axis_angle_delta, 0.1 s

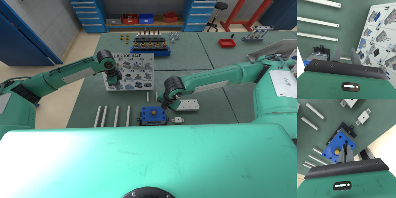R 350 -106 204, -3 3 -100, -62 -78 -1, 5. L 520 188 213, 1 0 -100, 100 -2 1, 30. Base. Head -2 61. Camera 121 -2 745, 48 -1 -88, -3 -100 0

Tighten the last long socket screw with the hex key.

right position: 0.0 0.0 -0.1; rotation: 0.00 0.00 -1.00 26.5; gripper: 0.0
left position: 0.0 0.0 0.0
base: 0.0 0.0 0.0
